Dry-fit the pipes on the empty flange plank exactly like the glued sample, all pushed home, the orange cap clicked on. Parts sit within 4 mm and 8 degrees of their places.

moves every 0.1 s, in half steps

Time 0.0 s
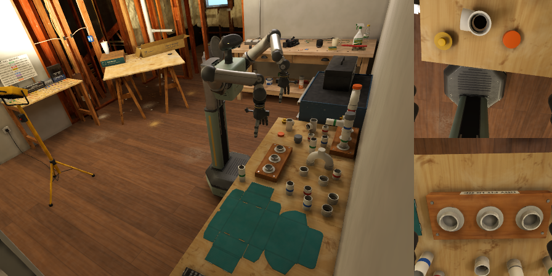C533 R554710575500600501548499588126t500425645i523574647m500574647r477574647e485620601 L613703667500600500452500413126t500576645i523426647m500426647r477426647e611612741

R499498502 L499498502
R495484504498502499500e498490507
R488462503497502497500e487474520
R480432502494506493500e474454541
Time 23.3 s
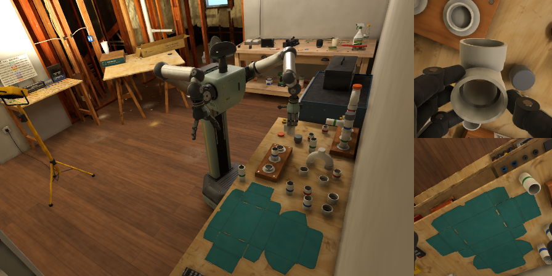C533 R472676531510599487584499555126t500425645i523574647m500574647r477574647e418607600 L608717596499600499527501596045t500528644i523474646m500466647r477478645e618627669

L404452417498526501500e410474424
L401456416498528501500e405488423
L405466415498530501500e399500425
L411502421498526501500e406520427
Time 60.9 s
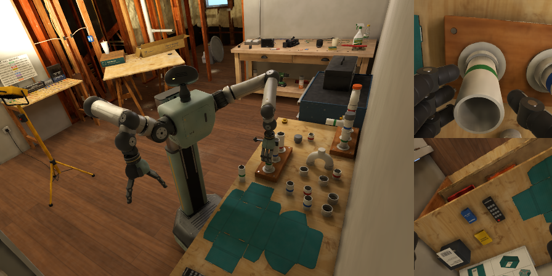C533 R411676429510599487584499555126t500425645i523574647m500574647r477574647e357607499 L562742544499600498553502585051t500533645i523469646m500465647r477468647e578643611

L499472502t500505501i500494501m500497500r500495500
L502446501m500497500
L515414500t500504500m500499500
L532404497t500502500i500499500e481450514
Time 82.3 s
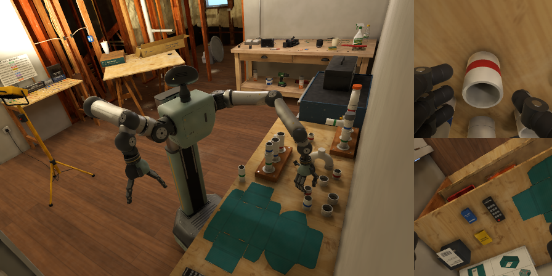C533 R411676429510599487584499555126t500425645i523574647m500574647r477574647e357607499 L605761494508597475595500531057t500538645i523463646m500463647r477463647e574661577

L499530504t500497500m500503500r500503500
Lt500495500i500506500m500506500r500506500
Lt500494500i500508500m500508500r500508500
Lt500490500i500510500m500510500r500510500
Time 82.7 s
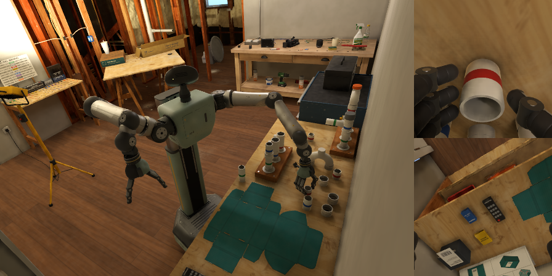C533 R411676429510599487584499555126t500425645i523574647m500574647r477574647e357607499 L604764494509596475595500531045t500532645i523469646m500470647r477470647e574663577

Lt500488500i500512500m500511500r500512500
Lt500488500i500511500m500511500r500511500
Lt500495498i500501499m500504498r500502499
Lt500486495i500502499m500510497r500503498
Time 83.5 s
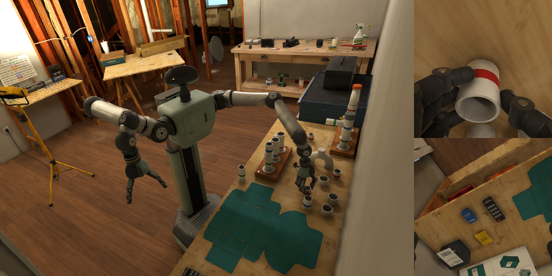C533 R411676429510599487584499555126t500425645i523574647m500574647r477574647e357607499 L605764494508596475595500531035t500523643i523483644m500470647r477479646e574663577

Lt500479492i500504499
hold
L501496502
L501484502
L501468502
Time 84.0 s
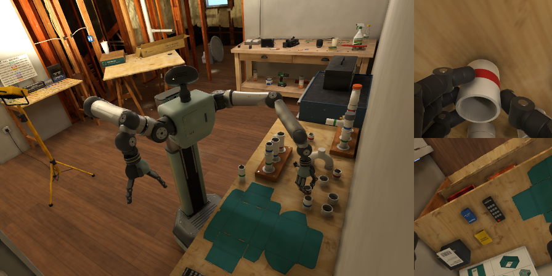C533 R411676429510599487584499555126t500425645i523574647m500574647r477574647e357607499 L605762494508596475595500531035t500523644i523484644m500471647r477480646e574662577

L499462502
L499464502
L499480504
hold
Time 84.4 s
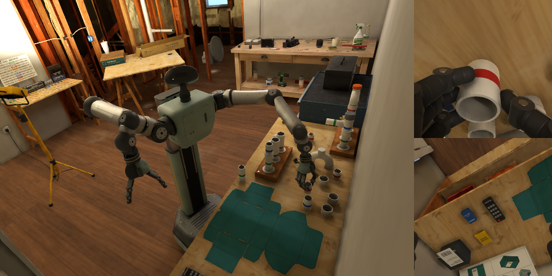C533 R411676429510599487584499555126t500425645i523574647m500574647r477574647e357607499 L604756494509596475595500531035t500523644i523484644m500471647r477480646e574659578

hold
L501498502
hold
R499492502e505492495 L499492502e496494493
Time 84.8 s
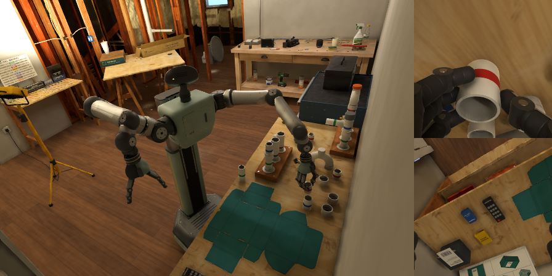C533 R411676429510599487584499555126t500425645i523574647m500574647r477574647e357607499 L605756494508596475595500531035t500523644i523484644m500471647r477480646e574659578

R499482502e505482495 L499482502e496484493
R499472504e503472495 L499472502e496474493
R499464504e503464495 L499462502e498466492
R499454504e505456496 L499452502e498460494
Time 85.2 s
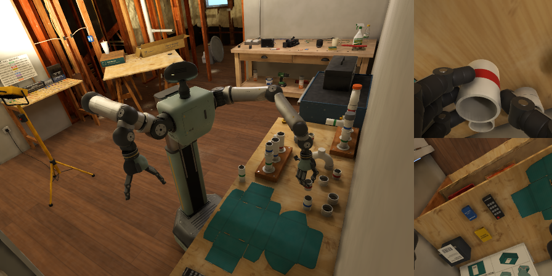C533 R411670429510599487584499555126t500425645i523574647m500574647r477574647e357602499 L604749494509596475595500531035t500523644i523484644m500471647r477480646e574653578

R499444502e510450499 L501444502e496454495
R501446502e510452499 L501448504e496458495
R501452504e507456496 L499454502e498460494
R499458504e505458495 L499458502e498462494
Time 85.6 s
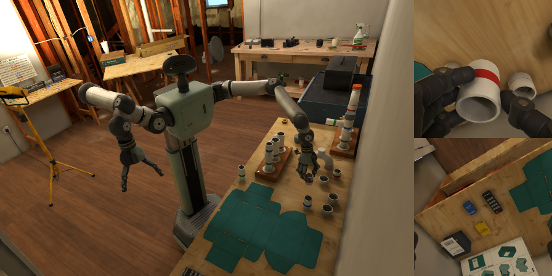C533 R411659429510599487584499555126t500425645i523574647m500574647r477574647e358591500 L605739494508596475595500531035t500523644i523484644m500471647r477480646e574643578

R499458502e505458495 L499456502e498462494
R499460502e505460495 L499460504e498464494
R499462504e503460495 L499462504e498464492
R499458504e503458495 L501458502e498462492
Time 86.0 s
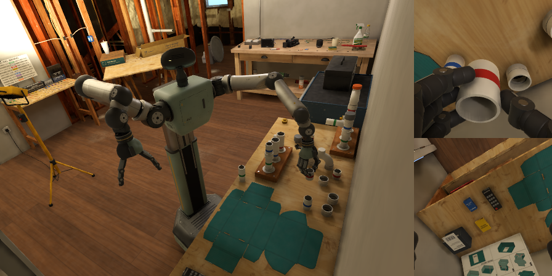C533 R411650429510599487584499555126t500425645i523574647m500574647r477574647e358583500 L604730494508596475595500531035t500523644i523484644m500471647r477480646e574634578

R499454502e505456495 L501456502e498460492
R501454502e505456496 L499456504e498460494
R501456504e505456496 L499456502e498462494
R499458504e505456495 L499456502e498462494
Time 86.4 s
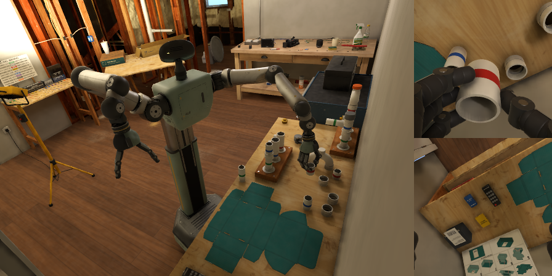C533 R411642429510599487584499555126t500425645i523574647m500574647r477574647e358573500 L605722494508596475595500531035t500523644i523484644m500471647r477480646e574625578

R499456504e505456495 L499456504e498460492
R499454504e505456496 L499454504e498458494
R499456502e505458496 L499456502e498462492
R499460502e505460495 L499460502e498466492
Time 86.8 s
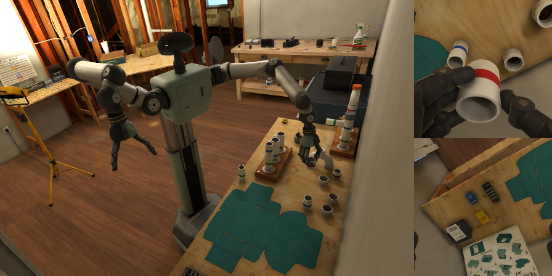C533 R411632429510599487584499555126t500425645i523574647m500574647r477574647e358564500 L604711494508596475595500531035t500523644i523484644m500471647r477480646e574616578

R501460504e505460495 L501460502e498464492
R501464504e502462493 L501466504t500480493i500504498m500524492e498466492
R499474504e500468492 L499474504e498474492
R499486504e500482494 L499486502e498486492
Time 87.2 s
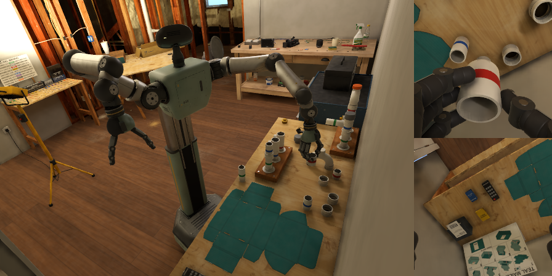C533 R411625429510599487584499554126t500425645i523574647m500574647r477574647e357556499 L605705494508596475595500531035t500524644i523484644m500471647r477480646e574608578

R499494502 L499494502
hold
hold
hold
hold
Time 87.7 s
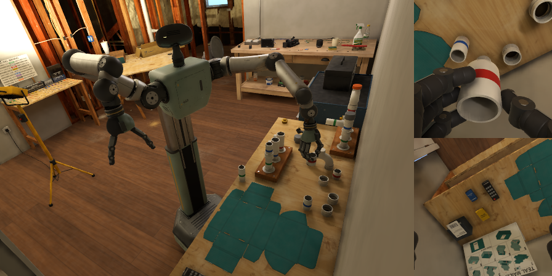C533 R411625429510599487584499555126t500425645i523574647m500574647r477574647e357556499 L605705494508596475595500531035t500524644i523484644m500471647r477481646e574607578

L491496527501494502500
L481498556501488502500
L470498585501480502500
L463500610501472502500
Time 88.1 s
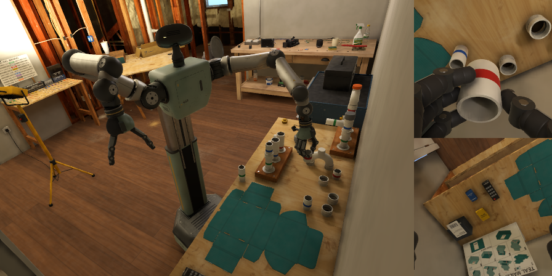C533 R411625429510599487584498555126t500425645i523574647m500574647r477574647e357556499 L602705501509597476593500537035t500524644i523484644m500471647r477481646e578606588

L459498624499468502500e523494610
L455500627499466502500e515496612
L453500628501466504500e509504610
L453500626501468504500e501508606
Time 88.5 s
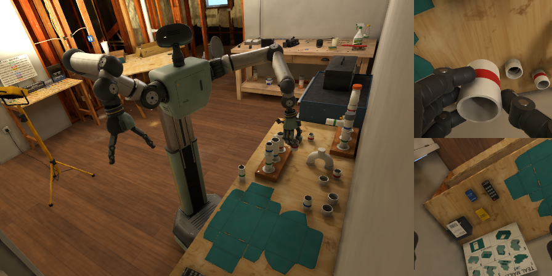C533 R411625429510599487584499555126t500425645i523574647m500574647r477574647e357556499 L591705530514597478579503561035t500524644i523484644m500472647r477481646e581606614

L455500625501468504500e493510608
L456502623501466504500
L456510623501464504500
L460516609501468504500
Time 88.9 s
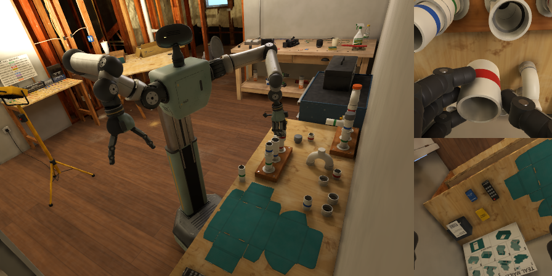C533 R411625429510599487584499555126t500425645i523574647m500574647r477574647e357556499 L581706557517597482561505579035t500524644i523484644m500472647r477481646e578610638

L469526580501480502500
L482532547
L491522519
L497508505502500501500
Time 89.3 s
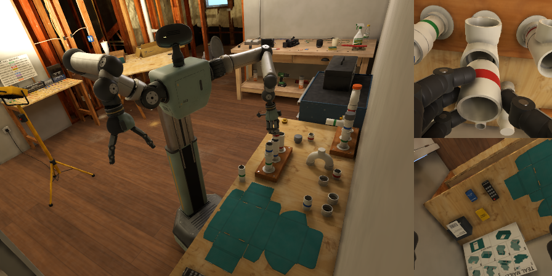C533 R411625429510599487584499555126t500425645i523574647m500574647r477574647e358556499 L576712569517597483554505584035t500524644i523484644m500472647r477481646e575615647

hold
hold
hold
L496500501499500498500
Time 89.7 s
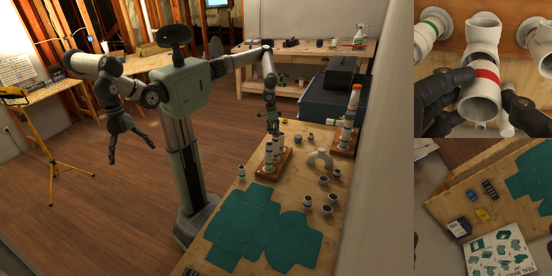C533 R411625429510599487584499555126t500425645i523574647m500574647r477574647e357556499 L576712568517597484553505584035t500524644i523484644m500472647r477481646e575615647

L495506497501500498500
L495508495501500498500i500503500r500510497
L495510497
L496510499
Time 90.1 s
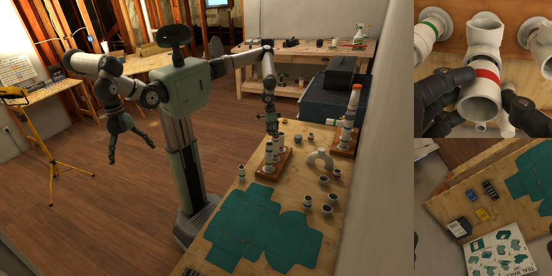C533 R411625429510599487584499555126t500425645i523574647m500574647r477574647e358556499 L576714567518597485553503585035t500524644i523484644m500471647r477481646e576615644

L499510502
L499508502
L499510502
L499510502
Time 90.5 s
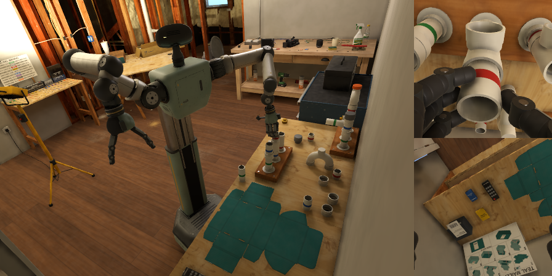C533 R411625429510599487584499555126t500425645i523574647m500574647r477574647e357556499 L576716568518597485553503585035t500524644i523484645m500471647r477481646e577615644

L499510502
L499510502
L499510502
L499508502
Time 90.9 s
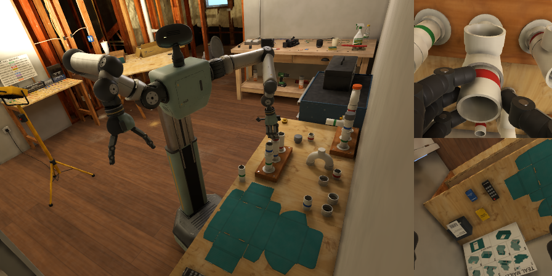C533 R411625429510599487584499555126t500425645i523574647m500574647r477574647e357556499 L576719568518597485553503585035t500524644i523484645m500471647r477481646e577616643

hold
hold
hold
L498500501t500481494i500503499m500519495r500508498
Lt500491498i500501500m500510498r500504499
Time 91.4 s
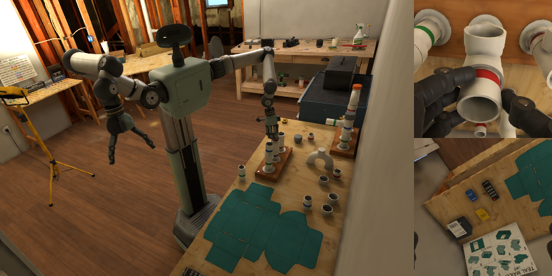C533 R411625429510599487584499555126t500425645i523574647m500574647r477574647e357556499 L575719567518597485553503585035t500524644i523484645m500471647r477480646e577616643

Lt500501500i500499500m500500501r500500501
Lm500499500r500499500
hold
Lt500500499i500498500m500499499r500499499
Lt500501499i500497500m500498499r500498499
Lt500506500i500491501m500495500r500493500
L499500502t500508501i500485502m500495500r500489501
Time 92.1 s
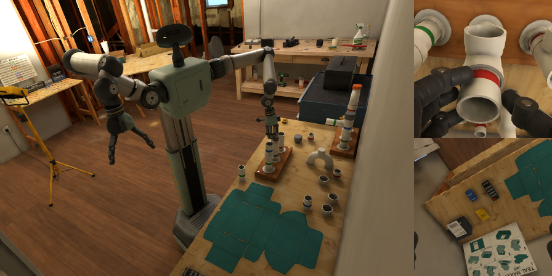C533 R411625429510599487584499555126t500425645i523574647m500574647r477574647e357556499 L575719567518597485553503585042t500527644i523481645m500468647r477477646e577616643

Li500488502m500497500
Lt500503501m500500499r500495501
Lm500502500r500499500
Lt500501500i500498500m500501500r500499500
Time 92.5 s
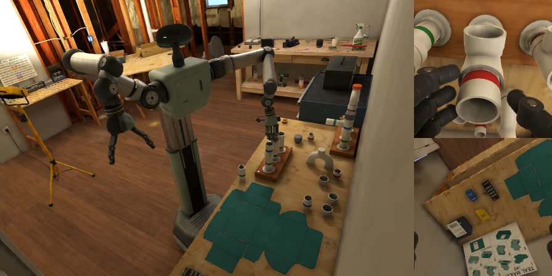C533 R411625429510599487584499555126t500425645i523574647m500574647r477574647e357556499 L575720568518597485553503585050t500533645i523469647m500466646r477468647e577616643

L500478500t500505500i500495500m500497500r500496500
L501452502500498500500t500501500i500499500m500501500r500499500
L517426510503490503500t500504500i500496500m500498500r500496500
L541410519504482507500t500504500i500496500m500497500r500496500
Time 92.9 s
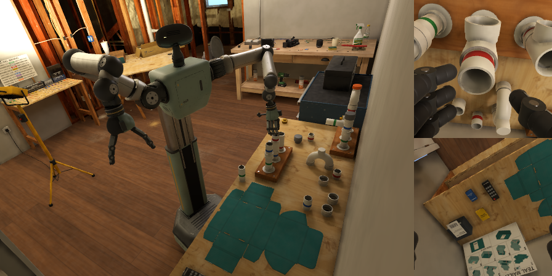C533 R411625429510599487584499555126t500425645i523574647m500574647r477574647e357556499 L578708569517598487549503587053t500536645i523466647m500465646r477466647e576614646

L573446531505470511500
L598512543506460515500t500503500i500497500r500497500
L607560548507458517500
L609578548506460515500
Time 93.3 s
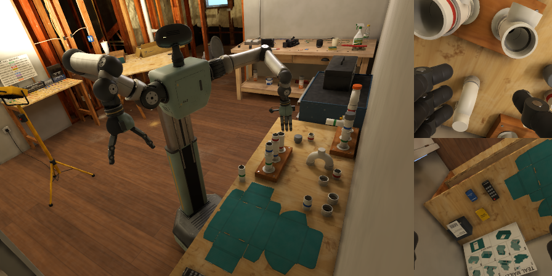C533 R411625429510599487584499555126t500425645i523574647m500574647r477574647e357556499 L599712578508599495523503597059t500539645i523463647m500462646r477462647e575615648

L604580545506462513500e516508460
L596576543505466511500e521506448
L579560536505472509500e520514446
L556544528504480505500e516516456
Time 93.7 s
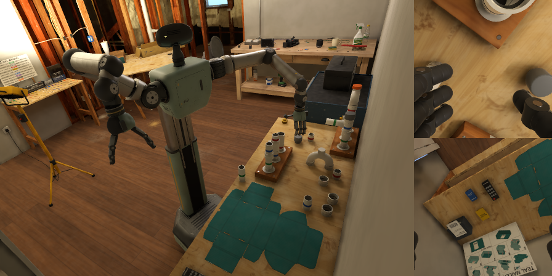C533 R411625429510599487584499555126t500425645i523574647m500574647r477574647e357556499 L618727586500600500500500600059t500539645i523462647m500462646r477462647e579617638

L530524516502488501500
L510508507
hold
hold
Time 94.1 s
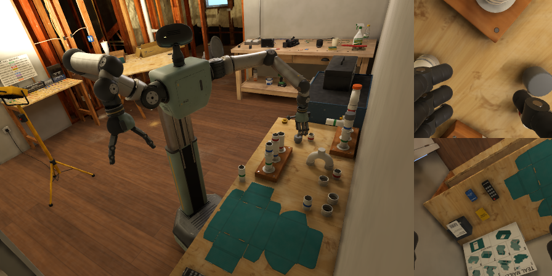C533 R411625429510599487584499555126t500425645i523574647m500574647r477574647e357556499 L620730588500600501496499600059t500539645i523462647m500462646r477462647e579619635

hold
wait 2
L498498499
hold
hold
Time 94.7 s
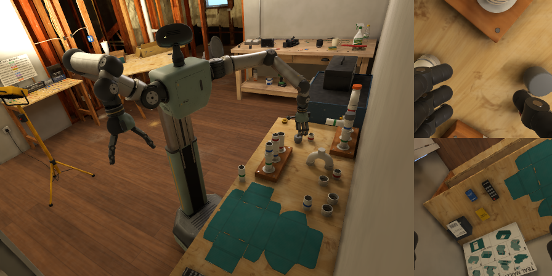C533 R411625429510599487584499555126t500425645i523574647m500574647r477574647e357556499 L620730587500600501496499600059t500539645i523462647m500462646r477462647e579618635

hold
B500500498
B501499491
B502497479
B503495465
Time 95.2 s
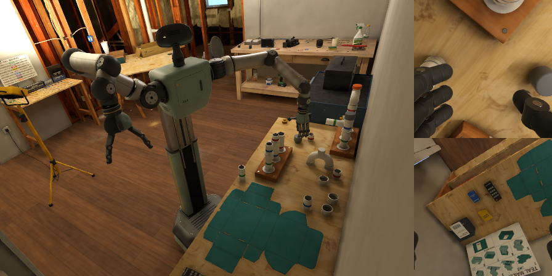C533 R407625430509599487585499552126t500425645i523574647m500574647r477574647e355556501 L620730582500600500499500600059t500539645i523462647m500462646r477462647e581619630

B504493453
B505491442
B506489434
B506489428
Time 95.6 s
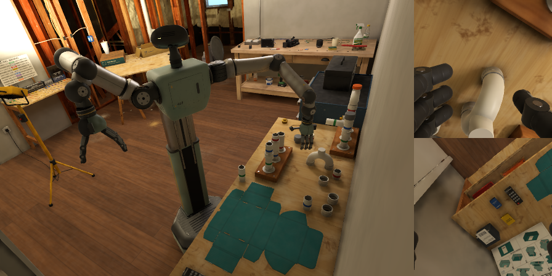C533 R379625433507599485593499537126t500425645i523574647m500574647r477574647e340556512 L615730548500600500516500599059t500539645i523462647m500462646r477462647e584618602

B507489425
B506489425
B506489428
B506490431
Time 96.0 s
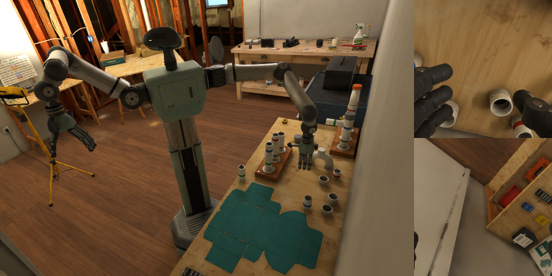C533 R348625443504599484598499518126t500425645i523574647m500574647r477574647e323556531 L602730509500600501535499594059t500539645i523462647m500462646r477462647e582618565

B505491439
B504492448
B504494461
B503496473
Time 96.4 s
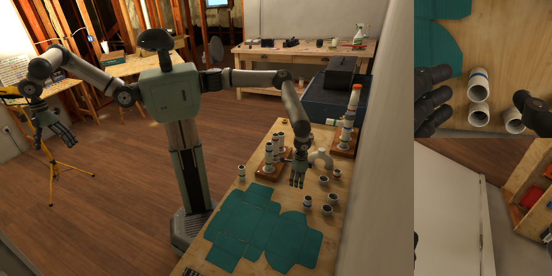C533 R321625458502599484600498500126t500425645i523574647m500574647r477574647e314556546 L583729476500600501552499586059t500539645i523462647m500462646r477462647e575618538

B501498487
hold
hold
hold
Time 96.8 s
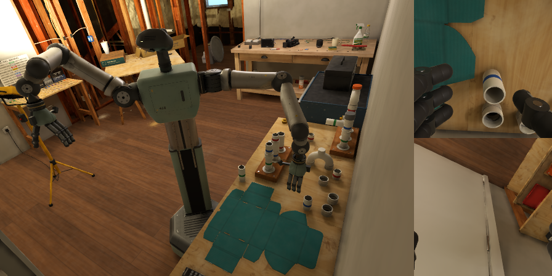C533 R318625461501599484600498497126t500425645i523574647m500574647r477574647e313556549 L580730472500600501554499584059t500539645i523462647m500462646r477462647e573618535

hold
hold
L512514499496500493500
L531532499490500486500e503522510
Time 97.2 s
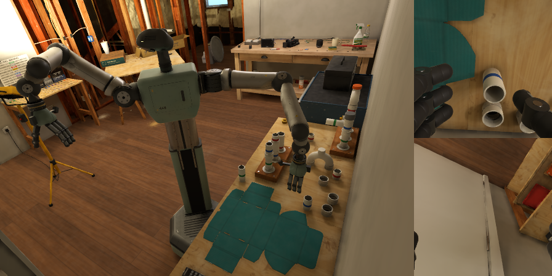C533 R318625461501599484600499498126t500425645i523574647m500574647r477574647e313556548 L581730472501600500554500584059t500539645i523462647m500462646r477462647e574619535

L551552498486500479500
L563564496483498476500
L553554495483500478500
L539540497489500482500
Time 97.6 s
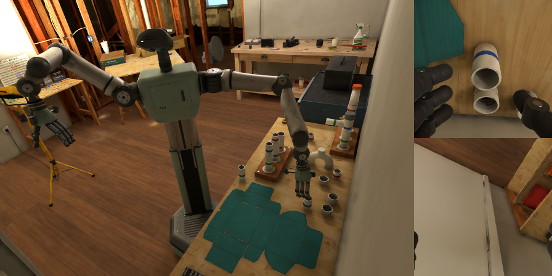C533 R319625461501599484600499498126t500425645i523574647m500574647r477574647e313556549 L593743471518598489553500585059t500539645i523462647m500462646r477462647e574625536

L518518499493500490500
L504504501
hold
hold
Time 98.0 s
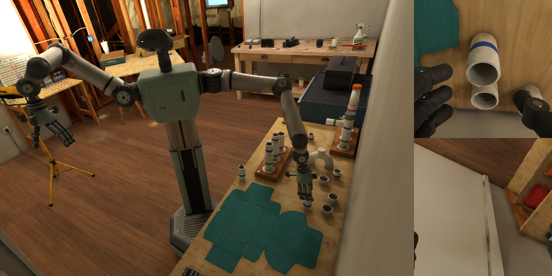C533 R318625461501599484600499498126t500425645i523574647m500574647r477574647e313556548 L596746471522597486553500585059t500539645i523462647m500462646r477462647e574626536

L499514502
L498530501
L496542501
L496546501t500498500i500502500m500502500r500502500
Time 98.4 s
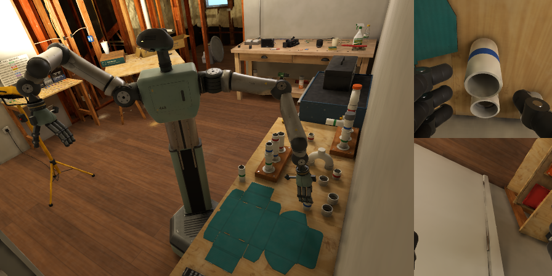C533 R318625461501599484600499498126t500425645i523574647m500574647r477574647e313556548 L596752471522597487553500585059t500539645i523462647m500462646r477462647e572629534

L494544502i500501500m500501500r500501500
L497534503t500493499i500504500m500504500r500504500
L499516502t500497500i500503500m500502500r500503500
L499504502t500495500i500506500m500506500r500506500
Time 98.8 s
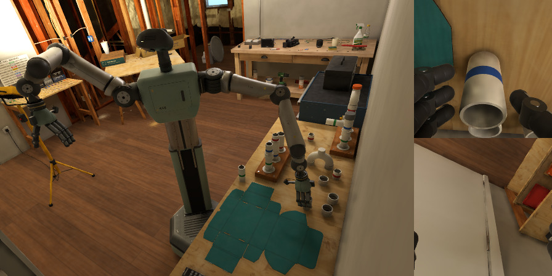C533 R318625461501599484600499498126t500425645i523574647m500574647r477574647e313556549 L595759471522597487553500585054t500536645i523464647m500464646r477464647e570634531

Lt500494500i500508500m500508500r500508500
Lt500491500i500510500m500511500r500510500
Lt500489500i500511500m500512500r500511500
Lt500488500i500511500m500512500r500511500
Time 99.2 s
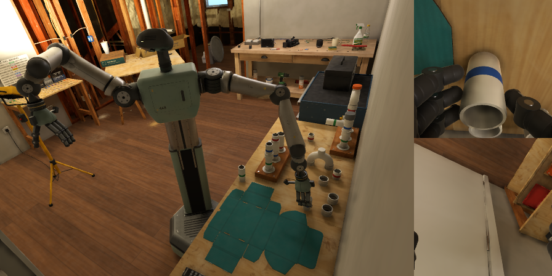C533 R318625461501599484600499498126t500425645i523574647m500574647r477574647e313556548 L595759471522597486553500585038t500529645i523475647m500473647r477474647e570634531

Lt500495498i500502499m500503499r500502499
Lt500486495i500503498m500508497r500504498
Lt500478491i500506497m500514495r500507497
Lt500478491i500507497m500516495r500508497
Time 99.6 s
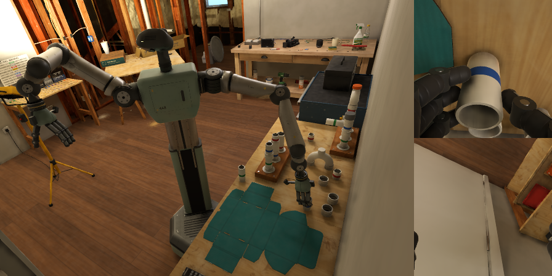C533 R318625461501599484600499498126t500425645i523574647m500574647r477574647e313556548 L595759471522597486553500585036t500524644i523481645m500471647r477479646e570634531

Lt500478492i500509498m500522494r500511497
Lm500524493r500512496
Li500505499
Li500504499
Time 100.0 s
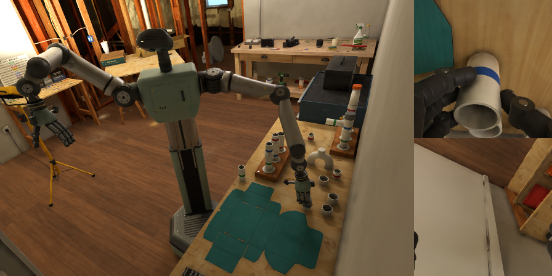C533 R318625461501599484600499498126t500425645i523574647m500574647r477574647e313556548 L595759471522597486553500585035t500524644i523485644m500471647r477480645e570634531

L501494502r500511497
L501476510
L503456526500496500500
L512452565498480501500
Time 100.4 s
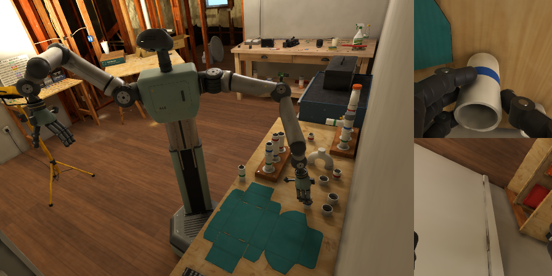C533 R318625460501599484600499498126t500425645i523574647m500574647r477574647e313556548 L596756472522597486553500585035t500524644i523485644m500471647r477480646e572631535

L521460604498462501500
L526470626498456501500
L525476632498454501500
L523478631500454500500
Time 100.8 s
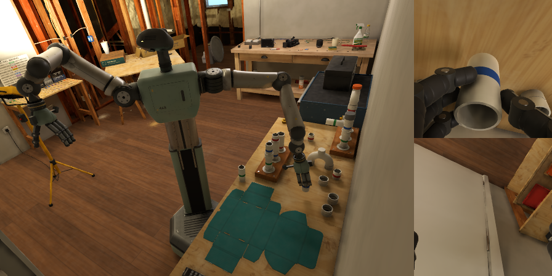C533 R318625461501599484600499498126t500425645i523574647m500574647r477574647e313556549 L601748498525596492524502597035t500524644i523485644m500471647r477480646e578626556

L519476632500454500500
L514468627498456501500
L505458627498456501500e487478614
L497448628498454501500e478484621
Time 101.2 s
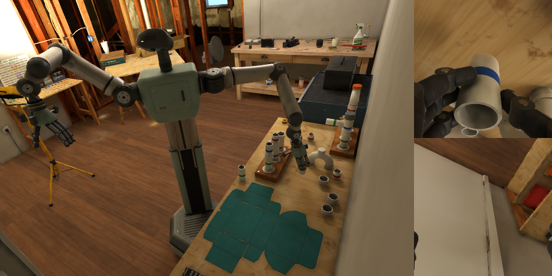C533 R319625460501599484600499498126t500425645i523574647m500574647r477574647e313556548 L603741526526596500490503599035t500524644i523485644m500471647r477480646e577620580

L487440620498454501500e469486617
L482432618501454502500e464482608
L478428610500456500500e453480603
L473426610500456500500
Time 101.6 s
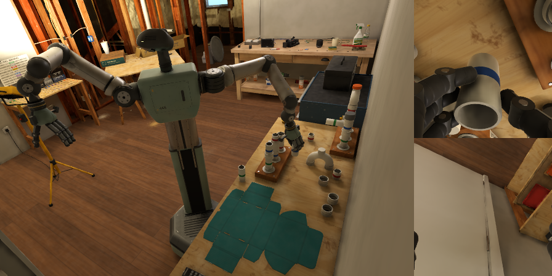C533 R318625461501599484600499498126t500425645i523574647m500574647r477574647e314556548 L599727551524597507457504590035t500524644i523485644m500471647r477480646e569617605

L473424610498454501500
L474426612499454502500e440442575
L474432612501454502500e442418558
L474450612500452500500e440434552
